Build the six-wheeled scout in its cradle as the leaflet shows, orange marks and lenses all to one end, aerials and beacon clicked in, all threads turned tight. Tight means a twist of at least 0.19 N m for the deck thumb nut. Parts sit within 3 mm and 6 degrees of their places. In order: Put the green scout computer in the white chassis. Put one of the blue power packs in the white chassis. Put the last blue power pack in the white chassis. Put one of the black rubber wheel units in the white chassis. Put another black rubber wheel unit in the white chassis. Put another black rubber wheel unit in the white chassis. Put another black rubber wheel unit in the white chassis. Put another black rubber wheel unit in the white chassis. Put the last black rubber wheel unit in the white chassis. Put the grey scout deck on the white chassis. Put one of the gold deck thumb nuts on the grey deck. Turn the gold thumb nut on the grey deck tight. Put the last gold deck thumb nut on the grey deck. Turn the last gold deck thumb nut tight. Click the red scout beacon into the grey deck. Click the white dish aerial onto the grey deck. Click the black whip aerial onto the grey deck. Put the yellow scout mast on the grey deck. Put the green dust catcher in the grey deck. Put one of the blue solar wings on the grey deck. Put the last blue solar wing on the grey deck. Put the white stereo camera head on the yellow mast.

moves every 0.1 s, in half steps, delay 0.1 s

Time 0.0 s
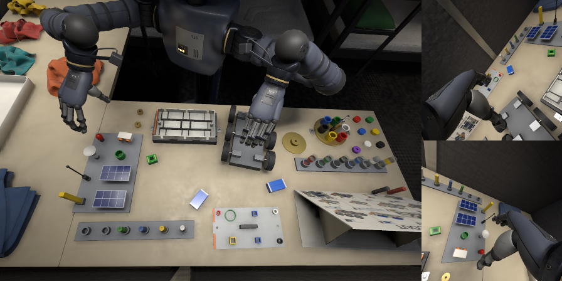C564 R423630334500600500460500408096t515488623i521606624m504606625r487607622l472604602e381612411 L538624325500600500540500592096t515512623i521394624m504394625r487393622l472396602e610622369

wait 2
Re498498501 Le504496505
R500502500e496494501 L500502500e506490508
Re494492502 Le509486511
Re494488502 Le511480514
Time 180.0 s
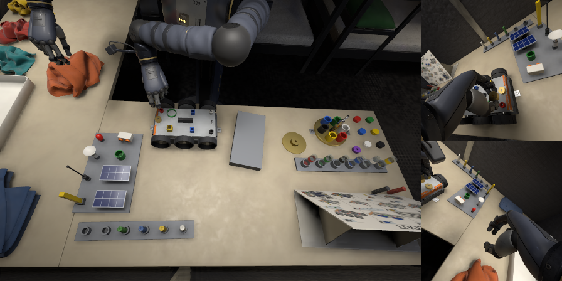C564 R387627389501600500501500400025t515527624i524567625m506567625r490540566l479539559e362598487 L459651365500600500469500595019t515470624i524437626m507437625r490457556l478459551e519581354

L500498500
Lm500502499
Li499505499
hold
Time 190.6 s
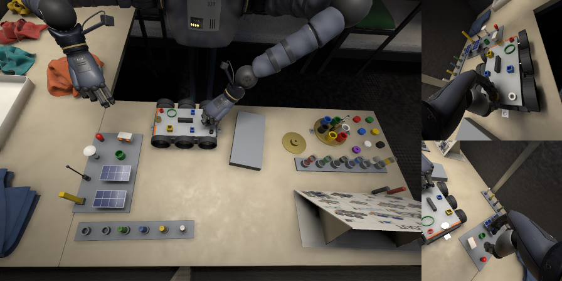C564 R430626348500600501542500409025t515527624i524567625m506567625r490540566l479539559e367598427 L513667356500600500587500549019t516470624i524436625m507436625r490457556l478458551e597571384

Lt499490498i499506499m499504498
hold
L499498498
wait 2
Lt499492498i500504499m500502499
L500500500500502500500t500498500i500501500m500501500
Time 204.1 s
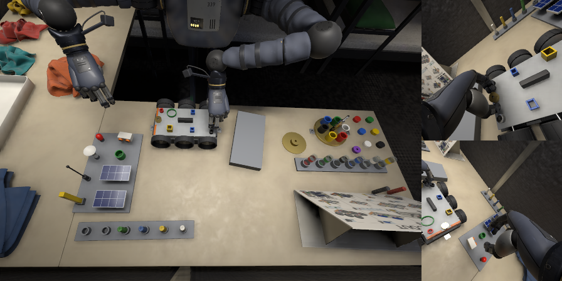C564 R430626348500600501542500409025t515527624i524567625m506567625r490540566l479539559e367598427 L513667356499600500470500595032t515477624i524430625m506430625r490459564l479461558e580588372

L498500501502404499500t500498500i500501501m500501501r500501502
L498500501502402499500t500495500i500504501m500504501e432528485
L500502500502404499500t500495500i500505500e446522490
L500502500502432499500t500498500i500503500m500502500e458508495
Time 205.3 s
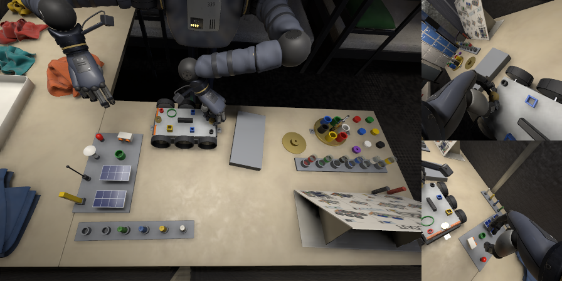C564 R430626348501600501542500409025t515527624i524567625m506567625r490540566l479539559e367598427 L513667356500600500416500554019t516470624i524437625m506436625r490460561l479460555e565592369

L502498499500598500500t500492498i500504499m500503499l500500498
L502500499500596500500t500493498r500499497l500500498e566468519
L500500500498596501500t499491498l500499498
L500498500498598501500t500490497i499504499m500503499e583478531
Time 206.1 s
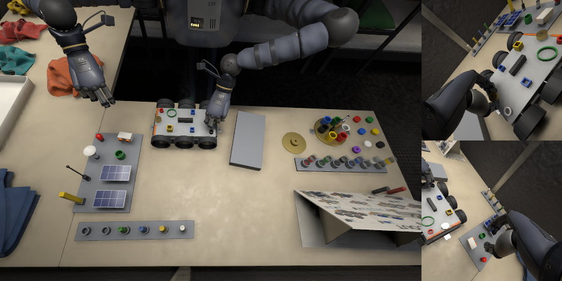C564 R430626348500600501542500409025t515527624i524567625m506567625r490540566l479539559e367598427 L513667356500600500545500589019t516470624i524437625m506436625r490458556l478458551e594582378

L500500500501590502500t500489497
L499500498498570501500m500505498
L499498498498534501500t499490497i499506498
hold
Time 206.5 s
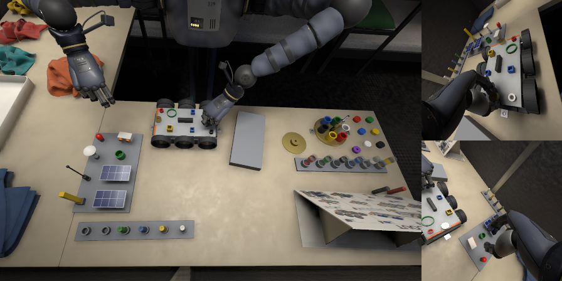C564 R430626348501600501542500409025t515527624i524567625m506567625r490540566l479539559e367598427 L513667356500600500586500551019t516470624i524437625m506437625r490457556l478458551e596571383

hold
hold
L499500498500502500500t499494498i500503499m500502499
Lt500499500i500501500m500501500
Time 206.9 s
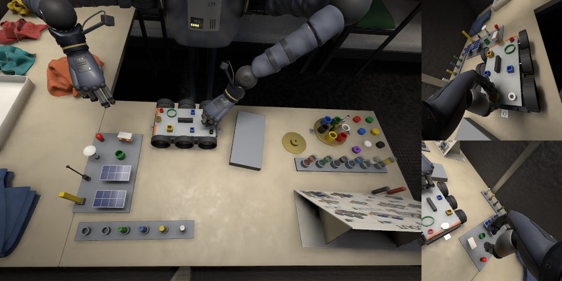C564 R430626348500600501542500409025t515527624i524567625m506567625r490540566l479539559e367598427 L513667356500600500587500549019t516471624i524437625m506437625r490457556l478458551e595569384

L500500500500500500500t500501500i500499500m500498500e508510501
L498500501500492500500t500502500i500497500m500497500e523526500
L500502503502464499500t500503500i500496500m500496500e537558496
L501502502500432500500t500504500i500494500m500495500r500501502l500501501
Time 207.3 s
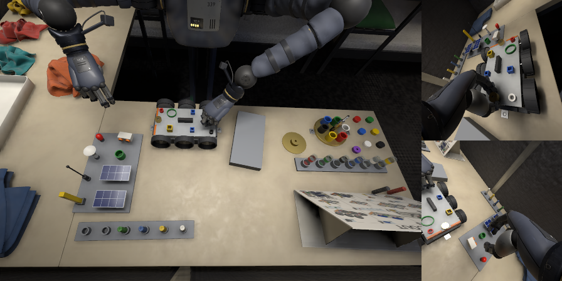C564 R430626348501600501542500409025t515527624i524567625m506567625r490540566l479539559e367598427 L513667356501600501581499559025t516474624i524434625m506434625r490457556l478458551e599575383

L502500499498414501500t499503500r500502504l500502504e502562480
L499498498498406501500r500501503l501503504
L497498500500402500500r500501506l501501505e436522462
L497500500500402500500
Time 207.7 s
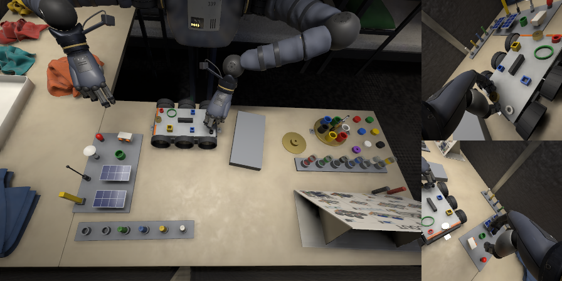C564 R430626348500600501542500409025t515527624i524567625m506567625r490540566l479539559e367598427 L513667356499600500525500597032t515477624i524430625m506430625r490459560l478461555e594586377

L499500498499402498500m500499500r500500504l500500503e410514462
L501502502500402497500r500500502
L501502502502404499500r500500502l500500502e413510475
L500502503502404499500t500498500i500501500m500501500r500501502l501500502
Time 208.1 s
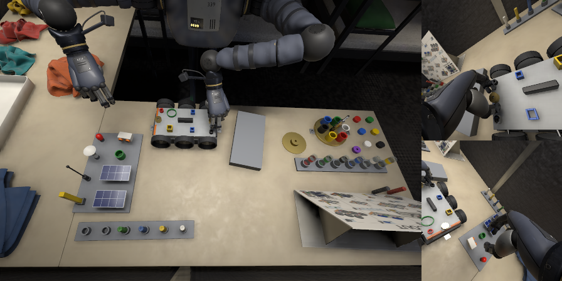C564 R430626348500600501542500409025t515527624i524567625m506567625r490540566l479539559e367598427 L513667356499600500454500589032t515477624i524430625m506429625r490459564l478461558e576590371

L498498501502402499500t500495500i500505500m500504500e435520486
L498500501502404499500t500495500
L500500500502432499500t500495500i500505500m500504500
L501502502502472499500t500499500i499500500m500500501
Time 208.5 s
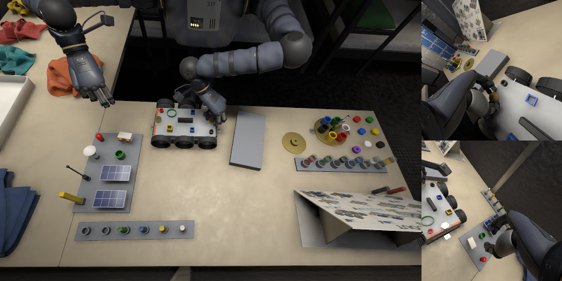C564 R430627348500600501542500409025t515527624i524567625m506567625r490540566l479539559e367598427 L513667356499600500409499542023t515472625i524435625m506433625r490460566l479461560e565595368

Lt500495499i499502500m500502500r500500499l500500499
Lt501490497i499504499m500504499r500500497l500500497
L500500500t501489497m500505498l501500497
Lt500488497i500506498m500504498r500500497
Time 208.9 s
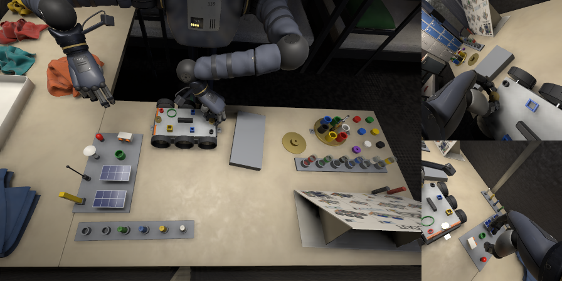C564 R430626348501600501542500409025t515527624i524567625m506567625r490540566l479539559e367598427 L513667356500600500408500540020t515470624i523435625m506436625r490460563l479461557e565595368

L502500499500528500500r500500497l501499498
L502500499498568501500l500500498e531470506
L502500499498592501500t501489497i499505499r500500497l500500498
L502498499500598500500r500499497l500500498
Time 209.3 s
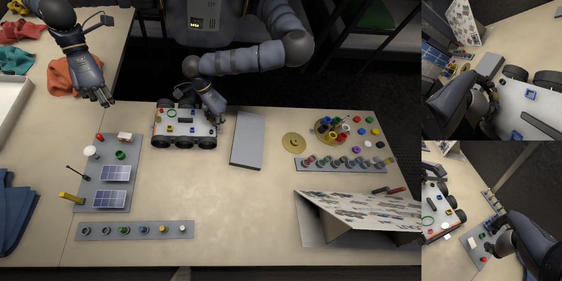C564 R430627348501600501542500409025t515527624i524567625m506567625r490540566l479539559e367598427 L513667356499600500426500568019t515470624i524437625m506436624r490460561l479460555e568592369

L502498499500598500500e569470519
L502500499500598500500m500503499r500499498l500499498
L502500499500598500500e586478531
L502500499498598501500r500499498l500499498
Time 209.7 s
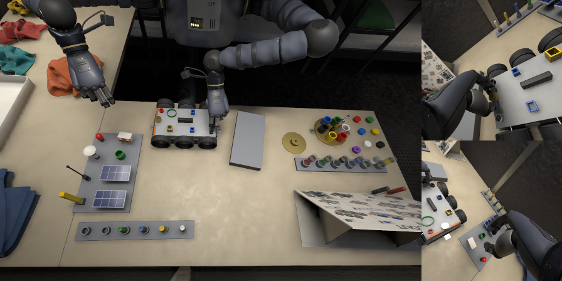C564 R430626348501600501542500409025t515527624i524567625m506567625r490540566l479539559e367598427 L513667356500600501501499600019t516470624i524436625m506436624r490459558l478459553e586585374

L499500498498598501500e578480540
L499500498500598500500
L500500500501594502500r500499499l500499499e539462533
L498500501501592502500
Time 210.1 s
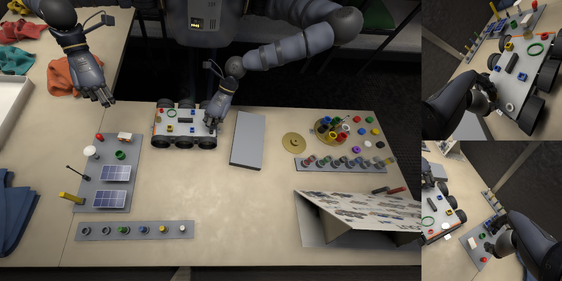C564 R430626348500600501542500409025t515527624i524567625m506567625r490540566l479539559e367598427 L513667356501600500567499574019t516470624i524436625m506436624r490458556l478459551e599579382

L499500498500570503500
L499498498500532503500
hold
hold
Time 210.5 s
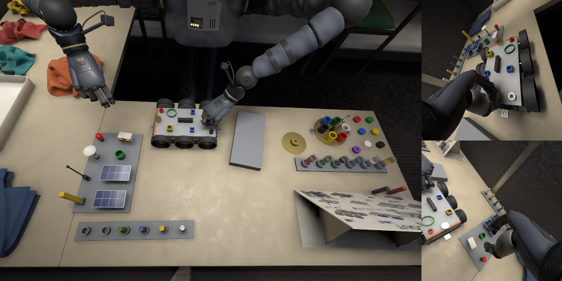C564 R430626348500600501542500409025t515527624i524567625m506567625r490540566l479539559e367598427 L513667356500600500587500550019t516470624i524436625m506436624r490458556l478458551e596571384

L497500500500500500500t500492498i499504499m500502500
L497500500500502500500t500497500i500501500m500501500e502506499
Lt500501500i500499500m500499500e507512499
L497500500500494500500t500502500i500498500m500497500
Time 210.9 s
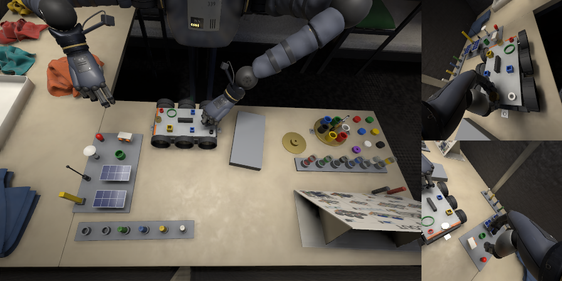C564 R430626348500600501542500409025t515527624i524567625m506567625r490540566l479539559e367598427 L513667356500600500587500549021t516471625i524436625m506436625r490458556l478458551e597572383

L498502501502464499500t500502500i500496500m500496500
L501502502500432500500t500503500i500495500m500496500
L502500499498412501500m500498500e501562482
L500498497498404501500t500503500m500499500r500500503l501502503
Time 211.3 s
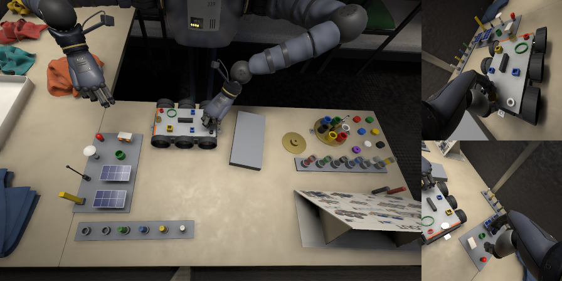C564 R430626348500600501542500409025t515527624i524567625m506567625r490540566l479539559e367598427 L513668356500600501558500581029t516475625i524431625m506431625r490458556l478458551e601584381

L497498500499402498500i500499500m500499500r500501503l500501503e436522459
L497498500499402498500r500502507l501502506
L497500500500402500500t499501500l500501504e410516462
L500502503502402499500m500499501l500500503e410510467
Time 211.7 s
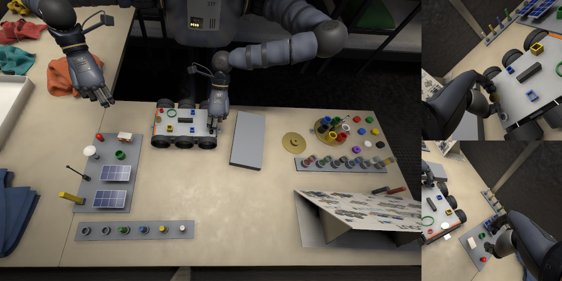C564 R430627348500600501542500409025t515527624i524567625m506567625r490540566l479539559e367598427 L513667356499600500488500599031t516476625i524430625m506430625r490460562l478460556e586589373

L501500502502404499500r500500502l500500502e409506476
L500500500502404499500t500498500i500501500m500501500r500500503l501501503
L498502501502402499500t500494500i500505500m500505500
L498502501502404499500m500505500e443526489
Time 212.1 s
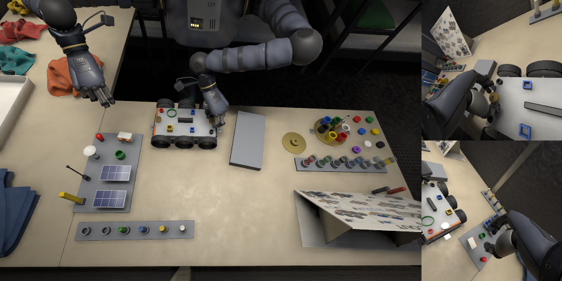C564 R430626348500600501542500409025t515527624i524567625m506567625r490540566l479539559e367598427 L513667356499600500425499566028t515475625i524431625m506431625r490460566l479461559e570594369

L500500500502432499500i500505500m500505500e458504495
L501500502500472497500t500496499i500502499m500502499l500500499
L501500502t501492498i499503499m500503499r500500497l500500498
L501500502500500500500t501490497i499503499m500503498l501500497
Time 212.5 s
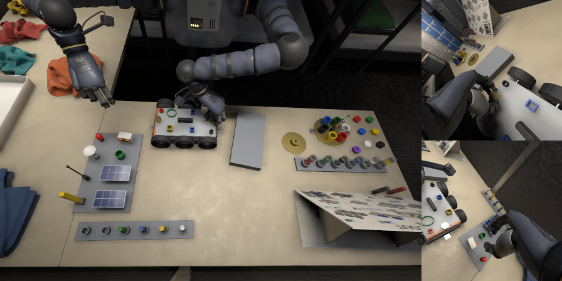C564 R430626348501600501542500409025t515527624i524567625m506567625r490540566l479539559e367598427 L513667356500600500408500540021t515471624i524435625m506435625r490460565l479461559e564594368

Li499504499m500504498r500500497
L502498499500502500500t501490498i499505499r500500497l501499497
L502498499500530500500m500504499
L502498499500568500500t501490497r500500497l500500498
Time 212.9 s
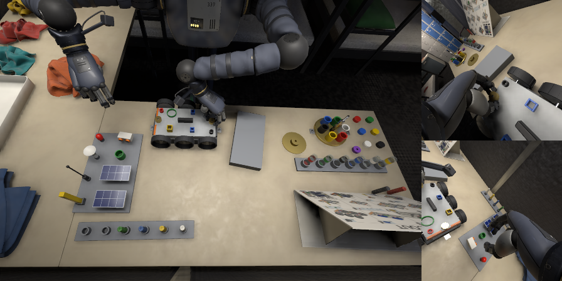C564 R430627348501600501542500409025t515527624i524567625m506567625r490540566l479539559e367598427 L513668356500600500412500548019t515470624i523436625m506436624r491460561l479460555e565594368

L503498500498590501500r500500497l500500498e549468510
L503500500498596501500l500500498
L502500499500598500500r499499497l500499498e569468519
L499498498500598500500
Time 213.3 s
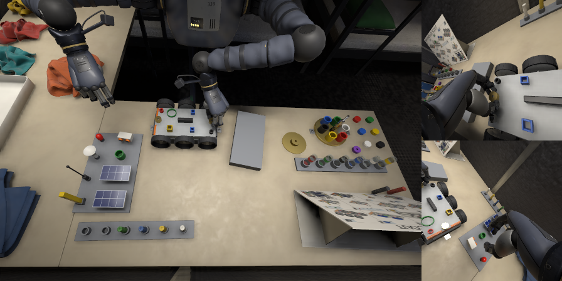C564 R430626348501600501542500409025t515527624i524567625m506567625r490540566l479539559e367598427 L513668356500600500464500593019t516470624i523436625m506436625r490460558l479460553e577587371

L500498500500598500500e583478531
L500500500500598500500t499489497i500504499r500499499l500499499
L500498500501598502500e578482540
L500498500501598502500
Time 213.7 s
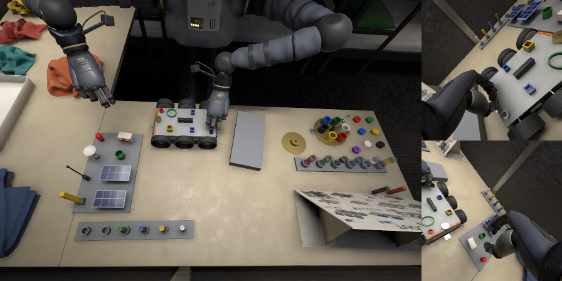C564 R430626348501600501542500409025t515527624i524567625m506567625r490540566l479539559e367598427 L513668356500600500537499593019t515470624i524436625m506436625r490459557l478459552e595583378

L500500500498594501500r500499499l500499499e539464533
L498500501501588502500
L499498498501570502500
L497498497500534503500
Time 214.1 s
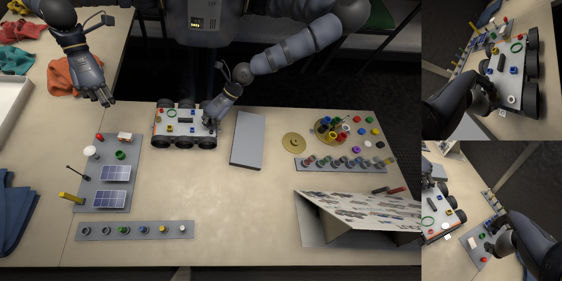C564 R430626348500600501542500409025t515527624i524567625m506567625r490540566l479539559e367598427 L513668356500600500585500553019t515469624i524436625m506436625r490458556l478458551e597572383

hold
hold
L497498500500502500500t499492498m500503499r500499500
Lt500497500i500501500m500501500
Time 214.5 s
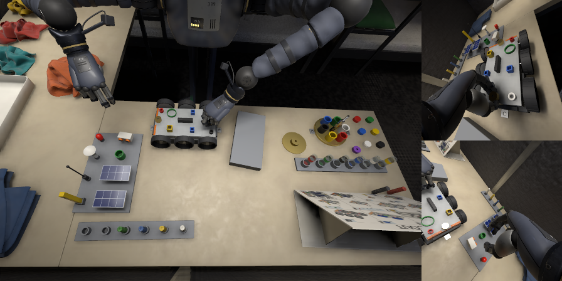C564 R430626348500600501542500409025t515527624i524567625m506567625r490540566l479539559e367598427 L513668356500600500587500549019t515470624i524436625m506436625r490458556l478458551e596570383

Lt500501500i500499500m500499500r500501500e507514499
L498500501500492500500t500502500i500498500m500498500r500501500
L501502502502464499500t500502499i500496500m500496500
L503502500500432500500t500503499i500495500m500495500
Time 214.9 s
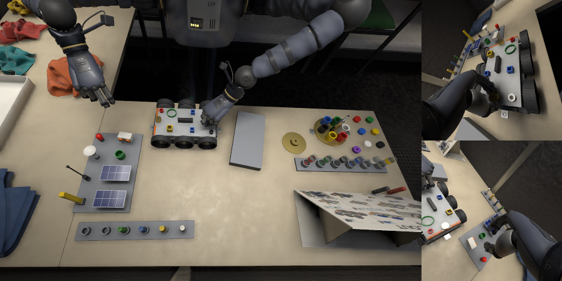C564 R430626348501600501542500409025t515527624i524567625m506567625r490540566l479539559e367598427 L513668356500600501581499559024t515473624i524434625m506434625r490458556l478458551e600577383

L502500499498414501500m500497500e501560482
L499498498498406501500t500502500m500498500r500501502l500502504
L496498501500402500500t500501501i500499500r500501506l500501503e435524460
L497500503502402499500t500501501m500499500l501502506
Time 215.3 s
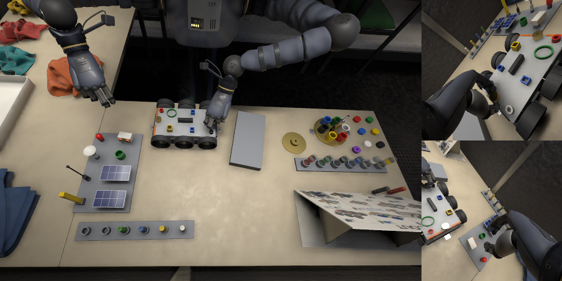C564 R430626348500600501542500409025t515527624i524567625m506567625r490540566l479539559e367598427 L513667356499600500525500597031t515476624i524431625m506431625r490459558l478459553e594587377

L500502500500402497500l501500503e412516460
L500502500500402497500r500500502l500500503e408510466
L498500501500402497500r500500502l500500502e412506473
L500502503502402499500t501498500i500501500m500501500r500500504l500501503
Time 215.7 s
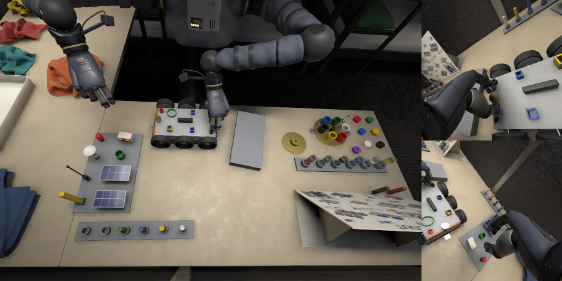C564 R430626348500600501542500409025t515527624i524567625m506567625r490540566l479539559e367598427 L513667356499600500453500588032t514477624i524430625m506430625r490459563l478460557e576590370

L498502501502402499500t501494500i500504500m500504500e435528486
L500502500502404499500e441520491
L501500502500434497500t500496500i500504500m500504500
L500498503499472498500t500498499i499500500m501500500
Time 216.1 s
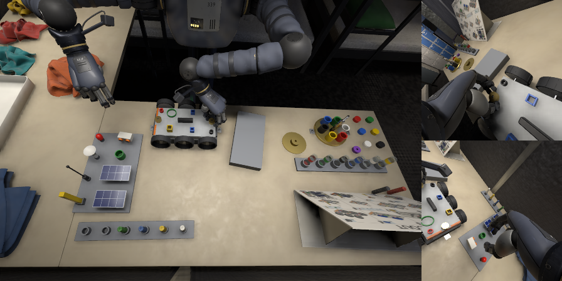C564 R430627348501600501542500409025t515527624i524567625m506567625r490540566l479539559e367598427 L513668356500600500409500542023t515472625i524434625m506434625r490459566l478461559e565595368

L501500502500494500500t501494498i500501499m500501499r500500498l501500499
Lt501490497i499503499m500503499r500500497l501500497
L502500499t501490497i500504499
L502500499500502500500m500503499r500500497l501500497
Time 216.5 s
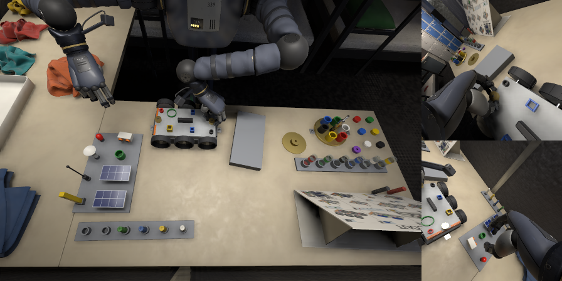C564 R430626348501600501542500409025t515527624i524567625m506567625r490540566l479539559e367598427 L513668356500600500408500540020t515470624i523435625m506435624r490459563l479461557e564595368

L502500499500530500500t501490498i500504499r500500497l501500498e510482502
L502500499500568500500m500503499l500500498
L502498499498592501500r500500497l500500498
L502498499498598501500l500500498e560470514
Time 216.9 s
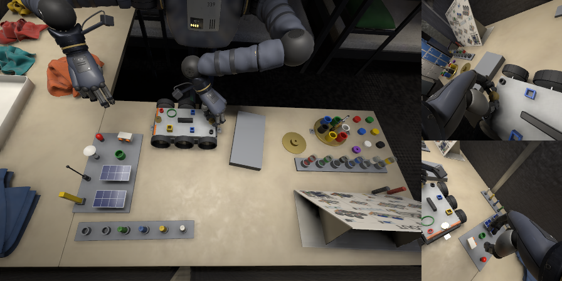C564 R430626348501600501542500409025t515527624i524567625m506567625r490540566l479539559e367598427 L513668356500600500433500574019t516470624i524435625m506436624r491460560l479461555e570590369

L502500499500598500500r499500497l500499498
L502500499500598500500e578474524
L500500497500598500500
L499498498500598500500r500499499l500499499e583478536
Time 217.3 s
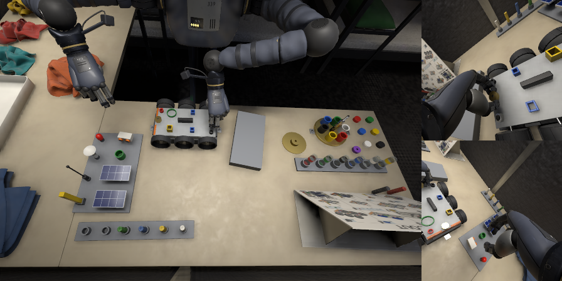C564 R430626348501600501542500409025t515527624i524567625m506567625r490540566l479539559e367598427 L513668356500600500491500600019t516470624i524435625m506436624r490460558l479460553e581586373

L499498498500600503500
L499500498500600503500e568476540
L500500500500594503500t499491497r500499499l500499499
L498500501500590500500e499438521
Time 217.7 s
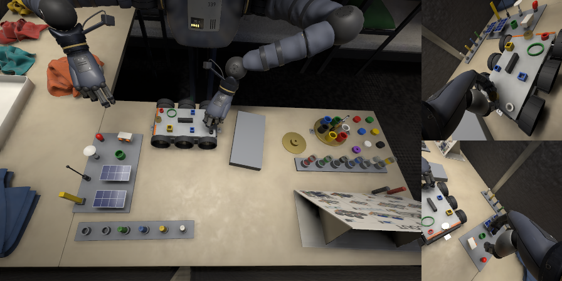C564 R430626348500600501542500409025t515527624i524567625m506567625r490540566l479539559e367598427 L513668356500600500567500574019t516469624i524435625m506436624r490459557l478459552e599579382

L497500500500570500500
L497498500500534503500t500492498r500499499
L497498500
hold
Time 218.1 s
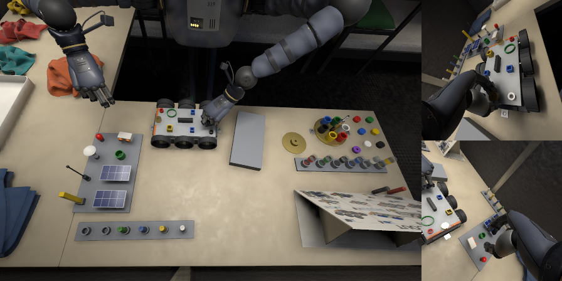C564 R430627348501600501542500409025t515527624i524567625m506567625r490540566l479539559e367598427 L513668356500600500587500550019t515470624i524436624m506436624r490458556l478458551e595570384

L497498500500500500500
hold
Lt500490497m500503499
Lt500494499i500502500m500502500
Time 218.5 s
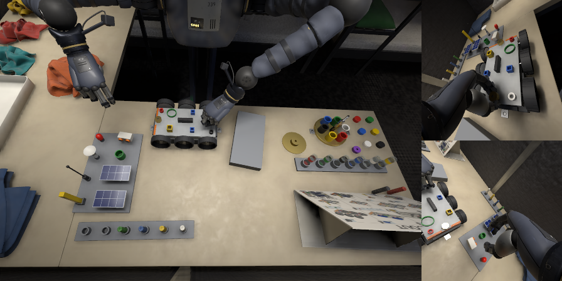C564 R430626348500600501542500409025t515527624i524567625m506567625r490540566l479539559e367598427 L513668356500600500587500550019t515470624i524436624m506436624r490457556l478458551e595570383

L498500501500502500500t500499500i500499500m500499500
Lt500501500i500498500m500498500e507508499
L497500500500500500500t500502500i500497500m500497500
L498502501500482500500t500503500i500497500m500496500
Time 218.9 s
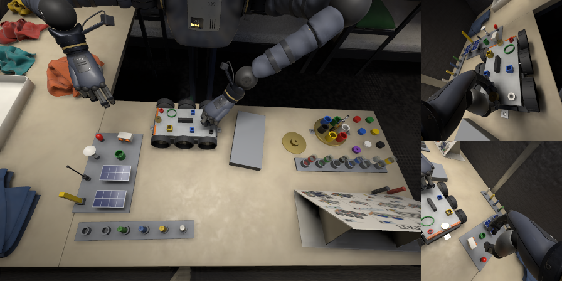C564 R430626348500600501542500409025t515527624i524567625m506567625r490540566l479539559e367598427 L513668356500600500587500549024t515472624i524434625m506434624r490457556l478458551e596571383

L501502502502448499500i500499500m500498500
L503500500500420500500
L502498499498406501500t500502500i500499500m500499500r500500503l501502502e486554476
L499498498498402501500t500502500i500498501r500501504l500501502
